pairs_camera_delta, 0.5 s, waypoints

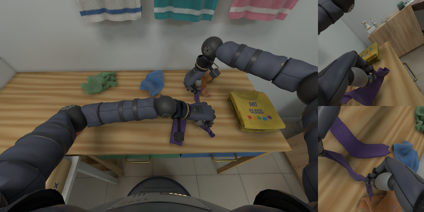R 185 -68 639, 45 52 73, -89 27 36, 0, tips 13 44 125, 22 50 126, 2 49 126, -12 47 121, -28 49 110. L 198 77 536, 42 49 76, -90 32 29, 0, tips 15 -40 125, 21 -53 126, 2 -47 125, -12 -47 121, -28 -49 109. Base. Head 0 54. Camera 1357, 0 -58 -81

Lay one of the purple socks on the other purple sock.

R: position x=-27 y=-9 z=-5 rotation rx=+1.0 ry=+4.0 rz=-12.7 thumb thumb_x=+5 thumb_y=+32 thumb_z=-16 index index_x=-3 index_y=-18 index_z=-9 middle middle_x=+2 middle_y=-11 middle_z=-5 ring ring_x=+0 ring_y=+0 ring_z=+0 little little_x=+0 little_y=+0 little_z=+0 | L: position x=-15 y=-9 z=-4 rotation rx=+1.2 ry=+5.8 rz=-7.3 thumb thumb_x=+4 thumb_y=-31 thumb_z=-15 index index_x=-2 index_y=+21 index_z=-10 middle middle_x=+2 middle_y=+7 middle_z=-4 ring ring_x=+0 ring_y=-1 ring_z=+0 little little_x=+0 little_y=+0 little_z=+0 | base forward=+0 left=+0 turn_left=+0.0
